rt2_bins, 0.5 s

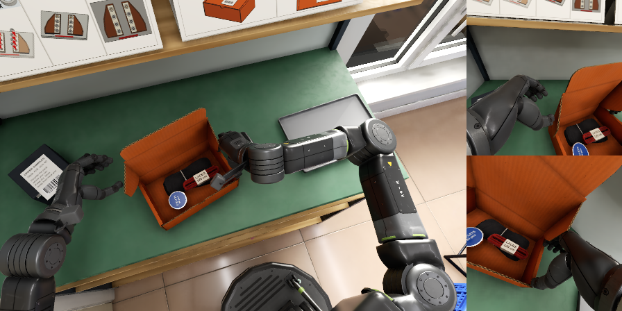R 533 -115 938, 2 5 -100, 99 -13 2, 76, tips 14 0 124, 21 92 125, 4 91 125, -13 91 122, -27 92 108. L 634 143 1041, 7 -68 -73, -98 10 -19, 44, tips 15 -17 124, 21 -76 126, 4 -76 125, -12 -77 122, -27 -79 109. Base. Camera 308 65 1652, 29 -26 -92, -61 -79 3

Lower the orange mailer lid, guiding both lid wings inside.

0 128 128 128 128 128 128 97 128 129 128 128 126 128 128 128 128 128 128 128 128 128 128 128 128 128 128 128 128 138 128 128 128 128 128 128 128 128 128 128 128 128 128 128 128 128 128 128
